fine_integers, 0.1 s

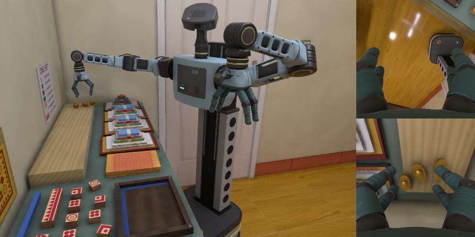R 403 -618 89, -6 3 -100, 88 -47 -7, 62, tips 19 -39 131, 19 39 131, -19 39 131, -19 -39 131. L 370 439 232, -1 -1 -100, 0 -100 1, 112, tips 19 66 131, 19 -66 131, -19 -66 131, -19 66 131. Base. Camera 971 862 472, -63 -70 -34, -75 67 1
40310,-61811,8870,-26424,-15908,608,6162,1863,-3881,13078,1857,3901,13124,-1857,3866,13095,-1857,-3900,13103,36994,43912,23235,31352,2,-80,11170,1857,6608,13105,1857,-6614,13101,-1857,-6613,13101,-1857,6610,13103,0,0,0

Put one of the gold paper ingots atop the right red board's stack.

39939,-62312,8687,-26403,-15891,522,6150,1863,-3891,13079,1857,3929,13124,-1857,3899,13099,-1857,-3974,13104,36579,43336,23633,31409,-2,-1,11170,1857,6608,13105,1857,-6614,13101,-1857,-6613,13101,-1857,6610,13103,-1209,-2147,528
